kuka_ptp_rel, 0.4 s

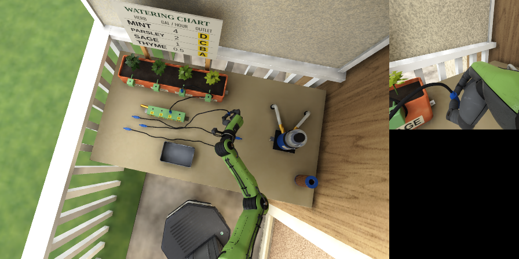R joints 14 52 87 -69 109, 554 -613 131, 64 -20 -75, -10 -98 18, 3, tips 18 34 106, 18 59 108, 6 45 63, -10 43 55. Torso joints 657. Base. Camera 439 -331 1234, 13 -8 -99, -59 -81 -1

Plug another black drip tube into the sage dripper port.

PTP_REL {A1 11.41, A2 -5.67, A3 -9.50, A4 6.99, A5 1.06}
GRIP(0.0)
SET_index({index_x 0.9, index_y -1.1, index_z -1.1})
